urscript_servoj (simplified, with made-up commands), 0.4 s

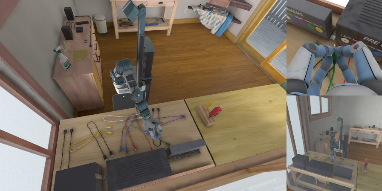R joints -67 -38 28 97 -7 9 129, -79 715 148, -32 65 -69, 85 -13 -52, 15, tips 0 -15 155, 14 0 155, 0 19 157, -18 0 157. Torso joints 557. Base. Camera 140 970 1083, -18 -54 -82, -97 22 7
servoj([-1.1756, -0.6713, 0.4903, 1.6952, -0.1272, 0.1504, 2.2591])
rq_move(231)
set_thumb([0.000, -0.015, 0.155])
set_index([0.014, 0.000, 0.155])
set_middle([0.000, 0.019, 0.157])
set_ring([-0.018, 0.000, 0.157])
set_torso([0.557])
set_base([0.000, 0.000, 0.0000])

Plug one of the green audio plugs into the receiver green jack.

servoj([-1.2200, -0.6429, 0.5328, 1.7313, 0.0939, 0.0838, 2.4421])
rq_move(255)
set_thumb([0.000, -0.015, 0.156])
set_middle([0.000, 0.014, 0.155])
set_ring([-0.012, 0.000, 0.154])
set_base([0.000, 0.000, 0.0001])
